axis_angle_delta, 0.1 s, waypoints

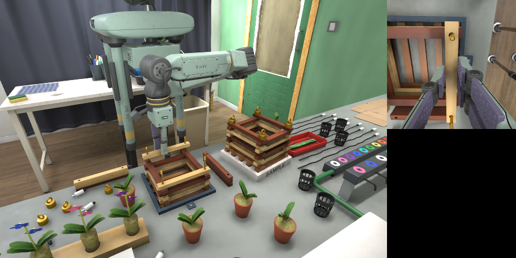R 539 -116 107, 0 0 -100, -100 0 0, 15. Base. Camera 1097 -297 471, -79 41 -46, 47 88 -1

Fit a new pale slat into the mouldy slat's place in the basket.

position: 0.0 0.0 -1.0; rotation: 0.03 0.57 -0.82 0.6; gripper: 0.9
base: 0.0 0.0 0.0
